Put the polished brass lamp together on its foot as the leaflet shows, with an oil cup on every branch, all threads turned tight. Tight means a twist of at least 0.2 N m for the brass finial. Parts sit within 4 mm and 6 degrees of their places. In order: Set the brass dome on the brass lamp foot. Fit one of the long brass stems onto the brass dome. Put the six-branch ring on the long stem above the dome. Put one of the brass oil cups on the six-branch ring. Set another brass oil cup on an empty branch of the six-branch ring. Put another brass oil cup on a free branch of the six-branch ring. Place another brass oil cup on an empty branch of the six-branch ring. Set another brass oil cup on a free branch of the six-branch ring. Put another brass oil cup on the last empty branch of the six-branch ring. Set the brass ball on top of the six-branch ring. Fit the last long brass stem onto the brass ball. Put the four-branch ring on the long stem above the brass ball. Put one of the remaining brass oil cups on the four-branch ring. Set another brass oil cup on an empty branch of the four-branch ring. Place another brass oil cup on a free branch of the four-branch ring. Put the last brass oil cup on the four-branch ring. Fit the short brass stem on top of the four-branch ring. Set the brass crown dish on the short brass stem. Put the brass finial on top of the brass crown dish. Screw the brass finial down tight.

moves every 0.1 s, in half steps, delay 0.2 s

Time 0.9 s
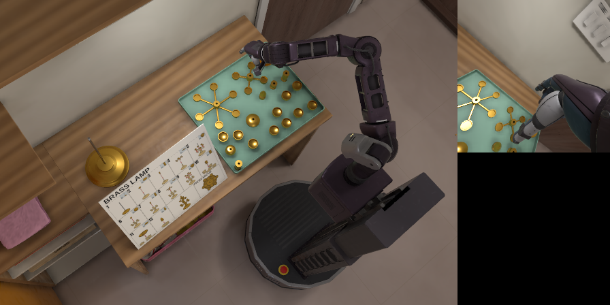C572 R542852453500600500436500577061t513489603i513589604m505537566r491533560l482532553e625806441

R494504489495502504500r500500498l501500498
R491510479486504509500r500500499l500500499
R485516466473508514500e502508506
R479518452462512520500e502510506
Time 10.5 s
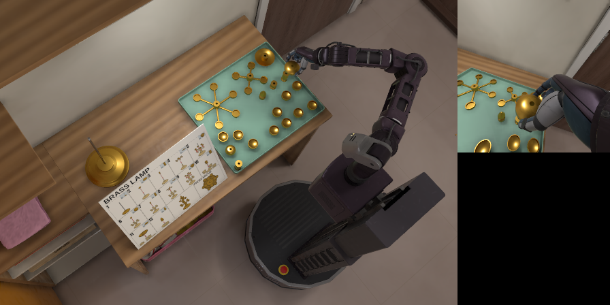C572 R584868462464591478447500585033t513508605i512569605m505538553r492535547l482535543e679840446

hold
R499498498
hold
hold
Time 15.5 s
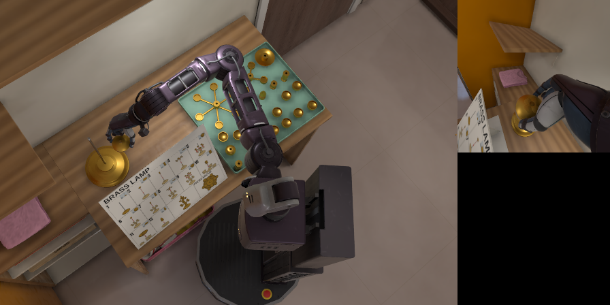C572 R440831366493591459401500517033t512507605i512569605m505538553r492536547l482535543e517806424

hold
hold
hold
hold
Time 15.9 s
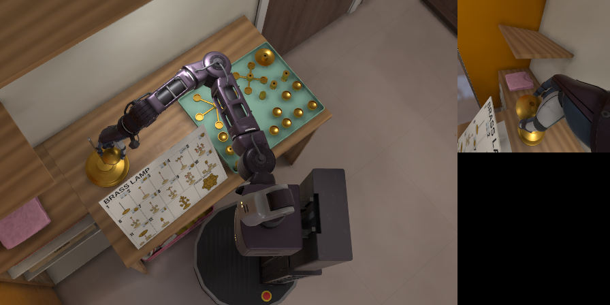C572 R436831359495591458401500513033t512507605i512569605m505538553r492536547l482535543e511806419

hold
hold
hold
R485502513
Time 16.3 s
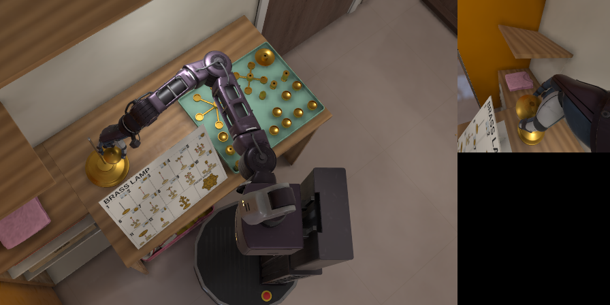C572 R436831359495591458401500513033t512507605i512569605m505538553r492536547l482535543e511806419

R465508529500502500500
R445514545
R430514554
R425512559
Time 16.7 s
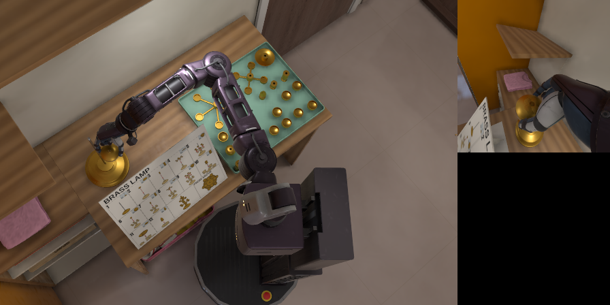C572 R433832362494591458401500513033t512507605i512569605m505538553r492536547l482535543e510807419

R432510554500502502500
R454516539
R477524519
R494516507
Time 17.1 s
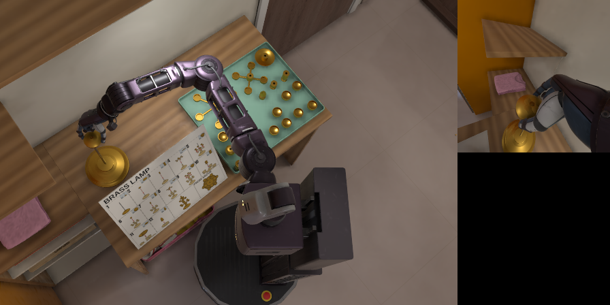C572 R417836373495590458401501514033t512507605i512569605m505538553r492536547l482535543e504808416

R502504500
hold
hold
hold
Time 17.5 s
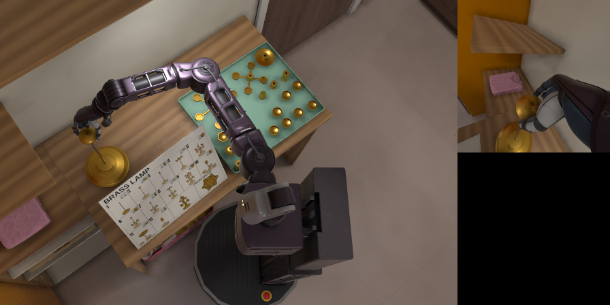C572 R414840376494590458401500514033t512507605i512569605m505538553r492536547l482535543e503810415

hold
hold
R503494497
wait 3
R503502495
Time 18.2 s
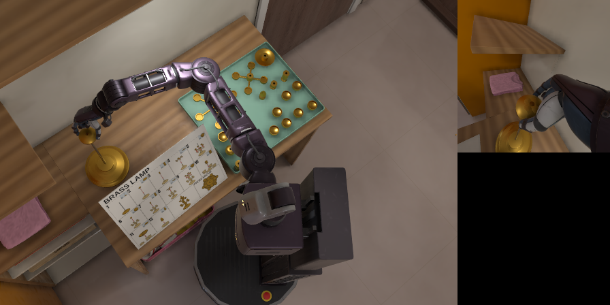C572 R414839376494591458401500514033t512507605i512569605m505538553r492536547l482535543e503810415

R502508492
R501514494
R501518496t503527496
R502536498
R502554498
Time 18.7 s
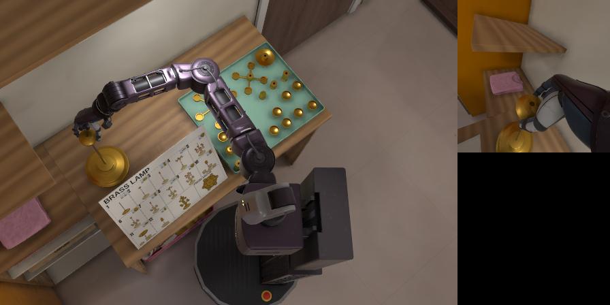C572 R414841375494590458401500514033t512507605i512569605m505538553r492536547l482535543e502810415

R502578498e500522500
R502594498e502524500
R502602498e495532495
R502602498e492536492
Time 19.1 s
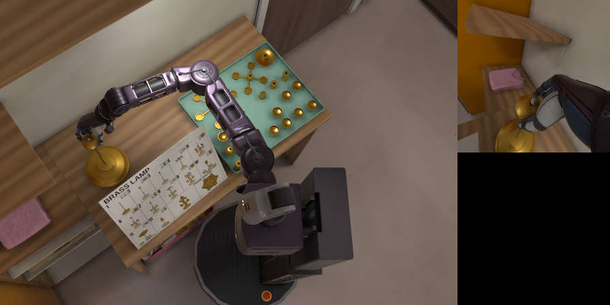C572 R414853375494591458401500514033t513507605i512569605m505538553r492536547l482535543e503814415

R502602498e490534490
R502604498
R502602498
R502602498
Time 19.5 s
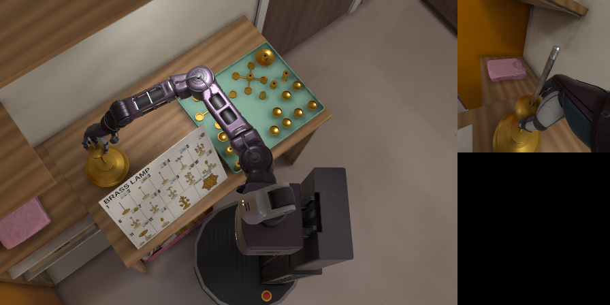C572 R414878375494590458401500514033t513507605i512569605m505538553r492536547l482535543e500823413

R502600498
R502592498
R504572499
R502548498t501521497i503481497e487520483
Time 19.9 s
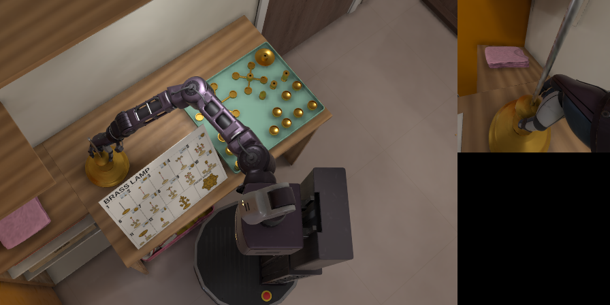C572 R414900375494590458401500514033t513507605i512569605m505538553r492536547l482535543e497833408

R502524498t500507500i501493500e492508490
R500508498t500499500i500501500
Rt500497500i499503500
Rt500495500i499505500
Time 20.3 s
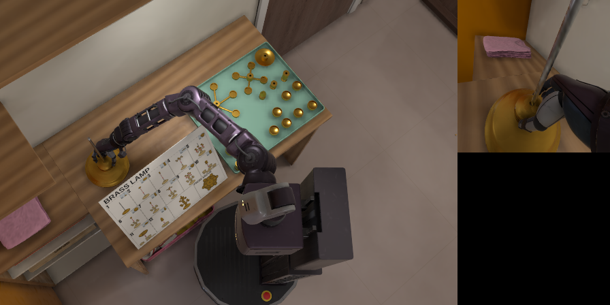C572 R414910375494590458401500514034t513507605i512569606m505538553r492536547l482535543e496836405

Rt500493500i500509500m500499504r500500503l500500502
Rt500495500i501507500m500498506r500499503l500499503
Rt500499500i501503500m500499507r500498506l500498505
R503490503m500500505l500499503
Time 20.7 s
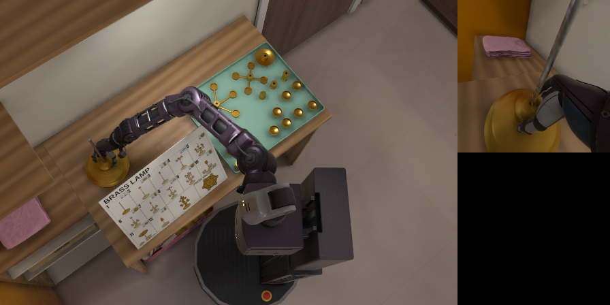C572 R414910375494590458401500514042t513501605i511575606m505538553r492536548l482535543e495837405

R506474512m500500504r499500503l500500503
R508460528r500500503l501500503
R513458552500502500500r500500502l501500501
R520456564500510500500t500510500i500490500l501500501
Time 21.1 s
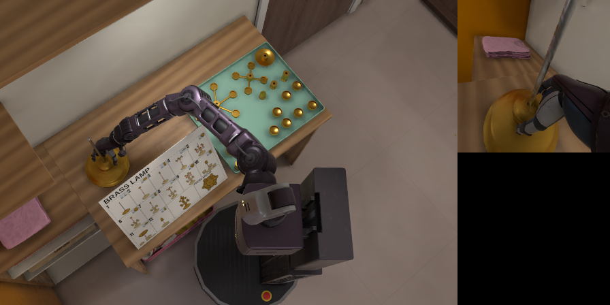C572 R414907377494591458401500514045t513500605i512578606m505536561r492534553l482533548e497834407

R529456560500520500500
R534456549500528500500t500509499i500491499
R534458539500532498500t500507499i500497499
R534460532500534498500t500501500i500496500
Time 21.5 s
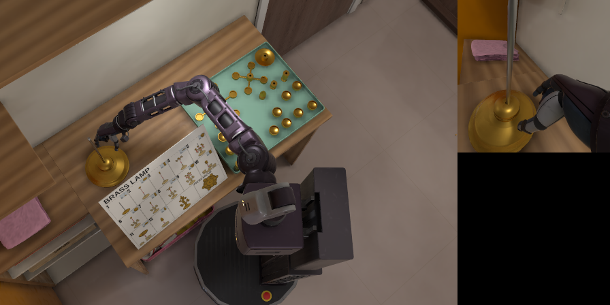C572 R417899389491591459402500522034t513507605i512571606m505536562r492534555l482533549e503830413

R533460528500536500500t500503500
R534460530500536502500t500501500
R534460530500534500500t501511498i502489498m500500499r500500499l500500499
R531464527500532500500t500504500i500495500m500501500r500499500l500499500
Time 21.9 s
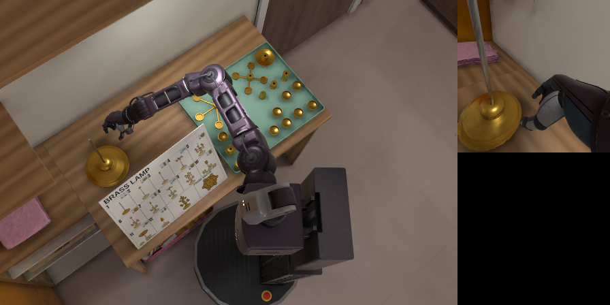C572 R425889398480591463412500548026t513512605i512565605m505536562r492534555l482533550e516824420

R524468522500526500500t500499500i500502500l500500501
R517478514500518500500i499506501m500500501r500500501l500500501
hold
R502498498500502500500t500499500
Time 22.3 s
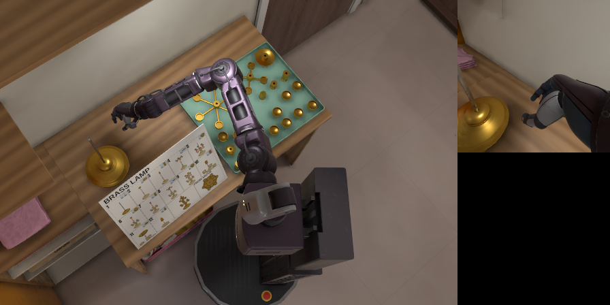C572 R430883404473591468423500564019t513517604i513560605m505537562r492533555l482533550e521821423

hold
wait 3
R498500498
R498502498
hold
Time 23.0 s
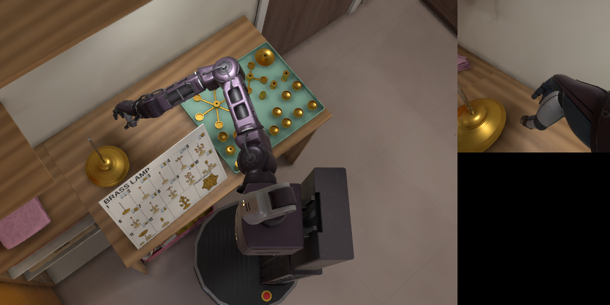C572 R431882404472591469426500567024t513514604i513564606m505536562r492534556l482533550e522820423

hold
R500498498
hold
B500500499
B497499493
B493498481
B488497467
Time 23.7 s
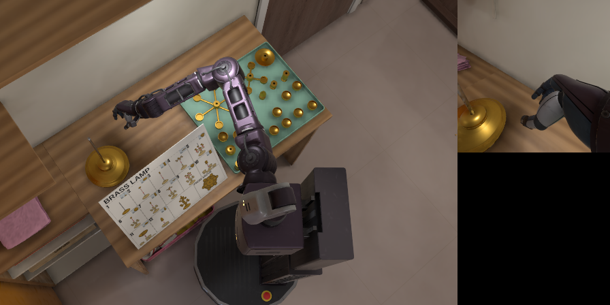C572 R431882405472591469426500567024t513514604i513564606m505536562r492534556l482533550e522820423

B483496454
B478494444
B475494436
B473494430
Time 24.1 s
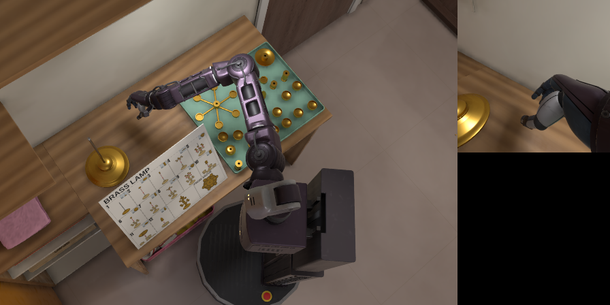C572 R445882418469591471432500573024t513514604i513564606m505536562r492534556l482533550e537820427

B472494427
B472493426
B474493429
B475494434
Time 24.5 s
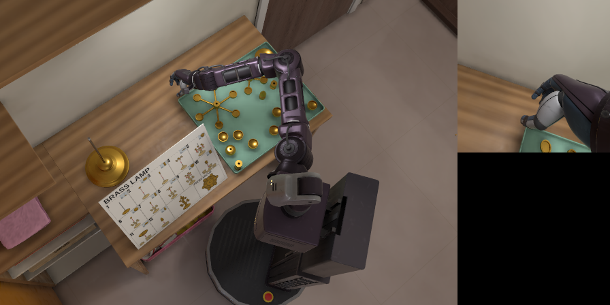C572 R482882442464591478449500586024t513514604i513564606m505536562r492534556l482533550e574820432

B477495441
B482496452
B486496463
B491497476
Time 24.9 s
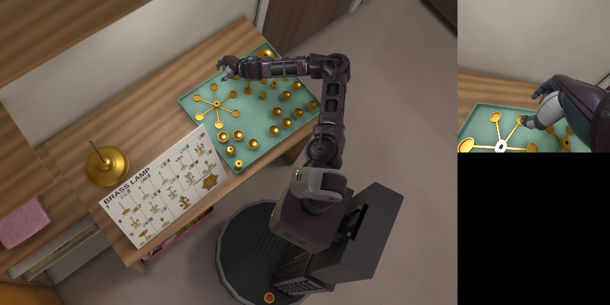C572 R526882459459590487469500595024t513514604i513564606m505536562r492534556l482533550e616820429

B496499489
hold
hold
hold
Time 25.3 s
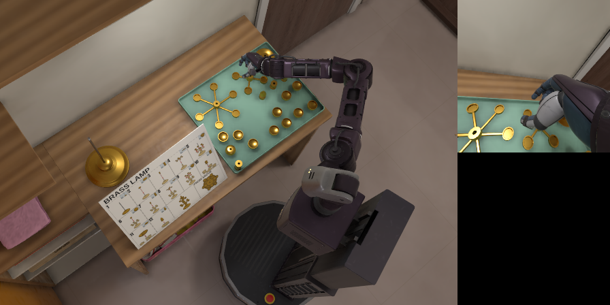C572 R538882462459590490475500597024t513514604i513564606m505536562r492534556l482533550e624820427

hold
hold
hold
hold
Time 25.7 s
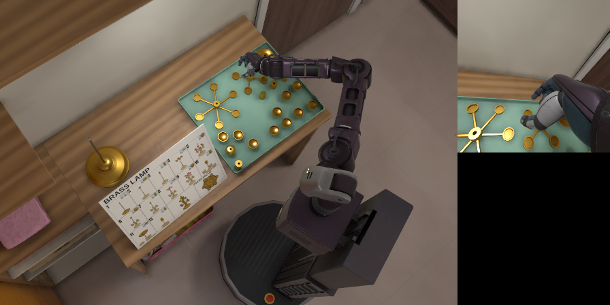C572 R537882462459591489475500597024t513514604i513564606m505536562r492534556l482533550e623820427

E493500
E471499
E444499
E426498
E429499
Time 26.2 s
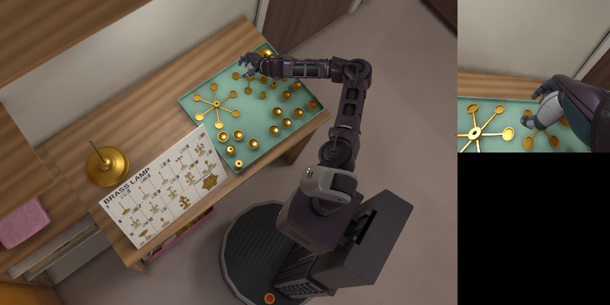C572 R537882462459591489475500597024t513514604i513564606m505536562r492534556l482533550e623820427

E453499
hold
hold
hold
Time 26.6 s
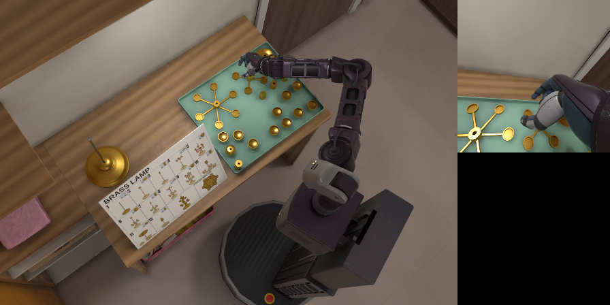C572 R537882462459591489475500597024t513514604i513564606m505536562r492534556l482533550e623820427

hold
hold
hold
R522506504502508499500
R549514511502518496500
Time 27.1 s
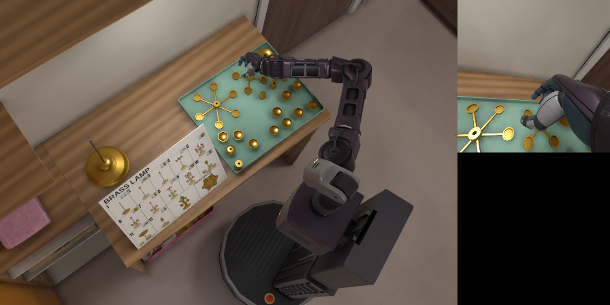C572 R537882462459591489475500597024t513514604i513564606m505536562r492534556l482533550e623820427

R577522515500528494500
R594526519499536493500
R605530523501538492500
R606530525501540492500
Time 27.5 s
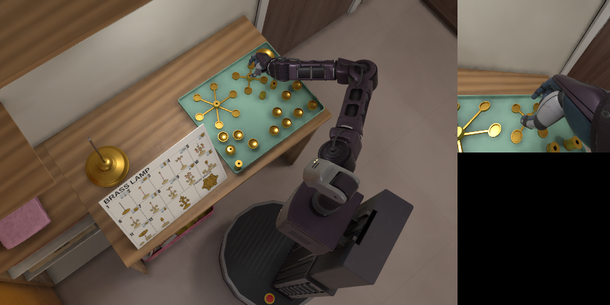C572 R552886466461592497493500600024t513514604i513564606m505536562r492534556l482533550e630818425

R606532525499540493500
R603534524498540491500
R591540522498534491500
R575546517499528493500
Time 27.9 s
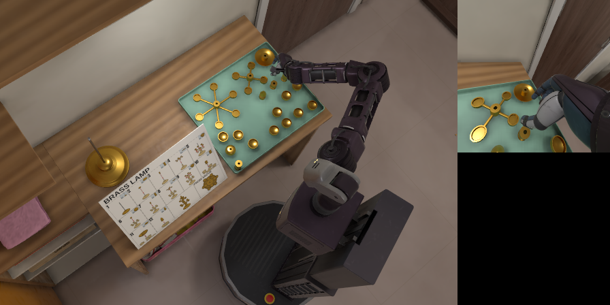C572 R574893472467594507521500598024t513514604i513564606m505536562r492534556l482533550e636816422

R546548510499518496500
R517542504
R503526500
hold
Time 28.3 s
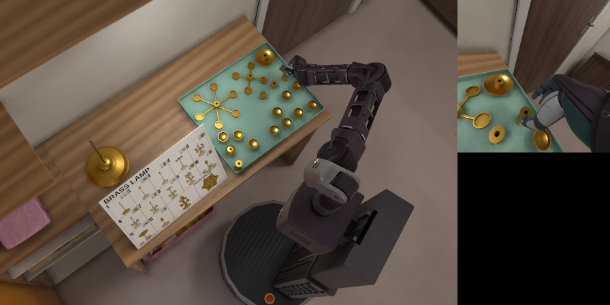C572 R585902475471595510534500594024t513514604i513564606m505536562r492534556l482533550e635817422

hold
hold
hold
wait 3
R497498500
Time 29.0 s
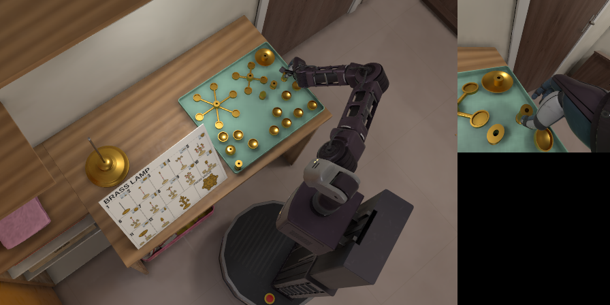C572 R585904475471595510534500594024t513514604i513564606m505536562r492534556l482533550e634819423

hold
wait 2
R500520497
R500542497t500505501i500494500
R499548498
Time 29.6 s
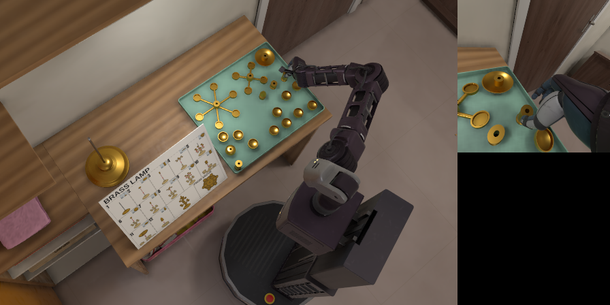C572 R585904475471595510534500594024t513514604i513564606m505536562r492534556l482533550e634819423

R499540498502502499500t500505500i500494500
R499524498t500506500i500494500
Rt500506500i500494500
Rt500505500i500494500
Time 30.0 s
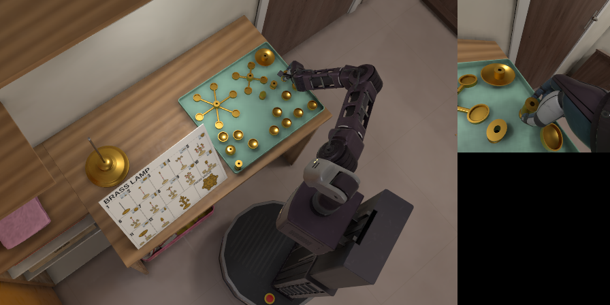C572 R585913475471595511535500594017t513519605i513559606m505536562r492534556l482533550e630824424

Rt500500499i501493500
Rt500506498i501494498
Rt501513497i502488496m500500499r500500498l500500498
Rt501520494i502483493m500500497
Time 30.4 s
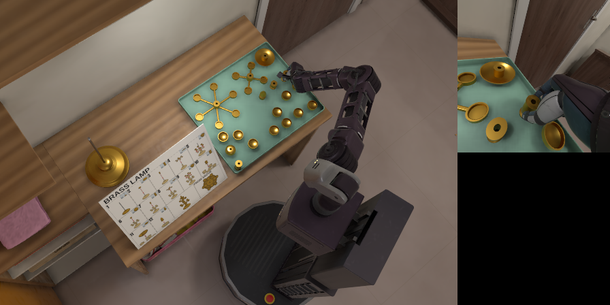C572 R585914475471595511535500594011t513521605i513554606m505536562r492534556l482533550e630824424

Rt501520494r500500497l501500498
R499500498t501517495i503485495m500500497l501500498
R499488498t500509498i501492498m500500497r500500498
R499466498r500500498l500500498
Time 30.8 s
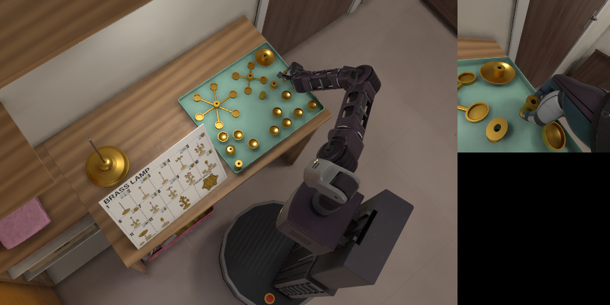C572 R585914475471595511535500594009t513523604i513553605m505536559r492534554l482533548e630824424

R489440494500496500500t501510498i501490497m500500497r500500498l500500498
R473422484500492500500i501491497r500500498
R452418472500488500500t502512497i502489496m500500498r500500498l500500498
R433426463500482500500t502514496i502487496m500501498r500500498
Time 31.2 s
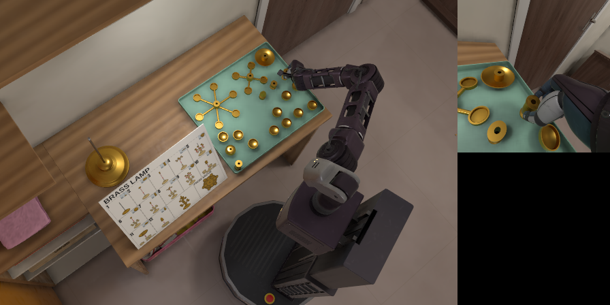C572 R584908475471595511534500594010t512522605i513554606m505536556r492534551l482533546e632821423

R422432459500478500500t502515495i502485495l500501498
R418434457500478500500t502517495i503484495r500501498
R418436457498478501500t502518494i503482493m500501499
R420436456498478501500i503481493l500501499
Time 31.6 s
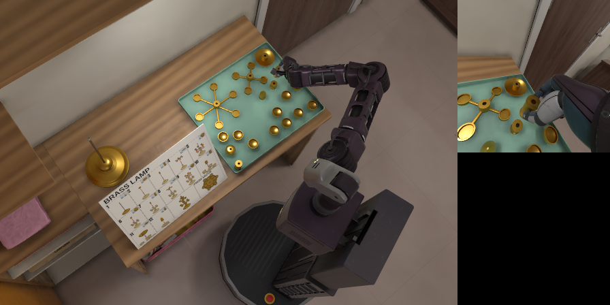C572 R572892468470595508523499597010t512523604i513554606m505537554r492534549l482533544e635816423

R420434456500478500500r499501499
R420436456500478500500
R418436457500478500500e462502517
R418434457500478500500
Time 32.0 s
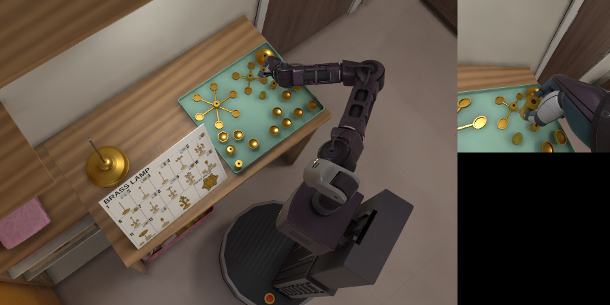C572 R555879458470595503508500600010t512523604i513553605m505538553r492535547l482535543e631817424

R420434456500478500500
R420436456498478501500
R421436457498478501500
R424438458500478500500e438488514
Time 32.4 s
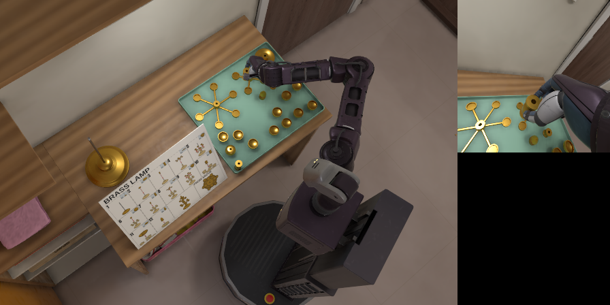C572 R538865449470595498492500600010t512523604i513553605m505538553r491535547l482535543e622818428

R433446463501482502500e445482510
R450458472501486502500e458476507
R471474482e477478504
R489488491e490492501
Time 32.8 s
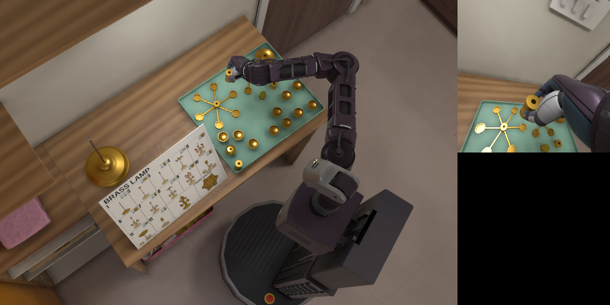C572 R523853441470595493477500597010t512523604i513553605m505538553r491535547l482535543e609816430

hold
R500498497
hold
hold
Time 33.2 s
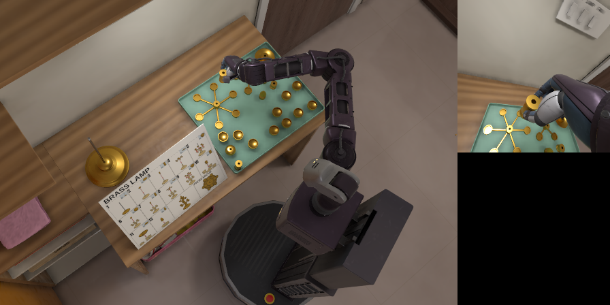C572 R519850439470595492474500597010t512523604i513553605m505538553r491535547l482535543e605814431

hold
hold
R502498496
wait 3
B503502505
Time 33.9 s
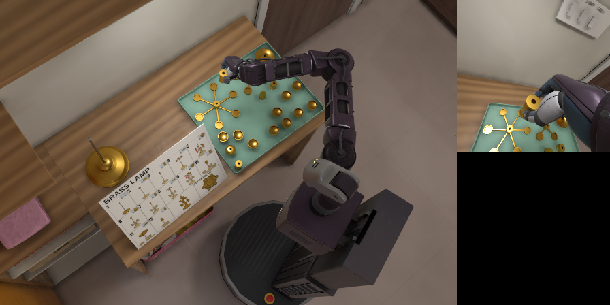C572 R519850438470595492474500597010t512523604i513553605m505538553r491535547l482535543e605814431

Rt503518494r500501500 B512506518
B524512535
B534518550
B540522559
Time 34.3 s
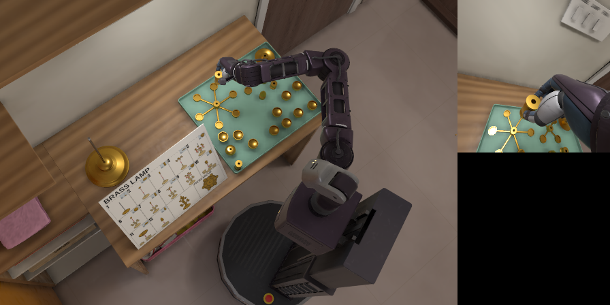C572 R512849436470595491470500595010t513523604i513553605m505538553r491535547l482535543e600814431

B541523561
B538521556
B530517545
B518510528
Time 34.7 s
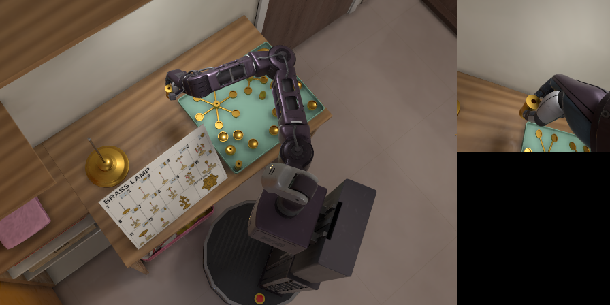C572 R465850417473595485452500588010t513523604i513553605m505538553r491536547l482535543e551814430

hold
hold
hold
hold
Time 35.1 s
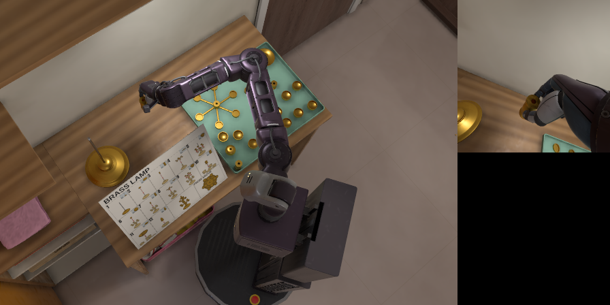C572 R455850411474595484448500585010t513523604i513553605m505538553r491536547l482535543e541814428

hold
hold
hold
hold
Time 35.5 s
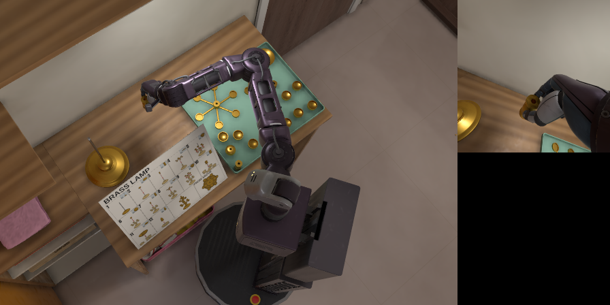C572 R455850411474595484448500585010t513523604i513553605m505538553r491536547l482535543e541814428

R487488486500494500500
R469476470500488500500e472480496
R450462455500480500500
R440454446500476500500
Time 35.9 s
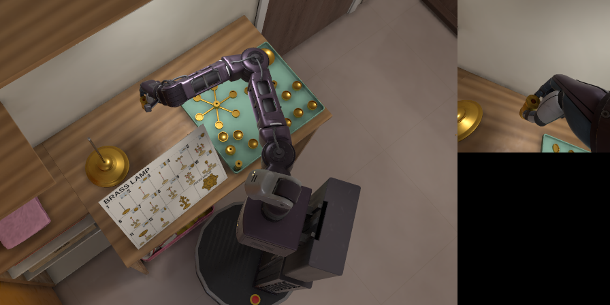C572 R452848409474595483444500583010t513523604i513553605m505538553r491536547l482535543e538812427

R433450441500474500500
R430448440501474502500e444428473
R428452439501474502500e440424466
R429452440501476502500
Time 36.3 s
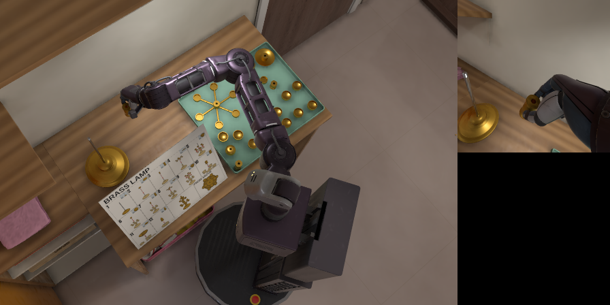C572 R439839397478595478430500571010t513523604i513553605m505538553r491536547l482535543e524804422

R426464435500476500500
R426470435500480500500
R432486439500486500500
R443500447501490502500
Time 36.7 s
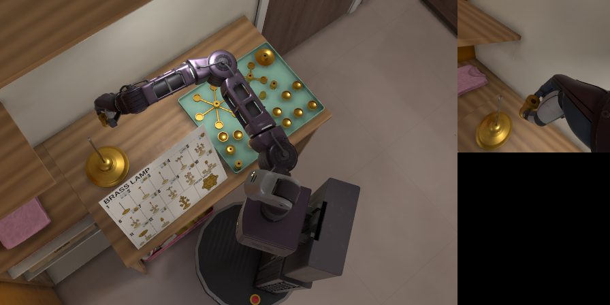C572 R425831386482595476420500560010t513523604i513553605m505538553r491536547l482535543e514798416

R462514465
R483524482499498503500
R497518493t501518495
hold
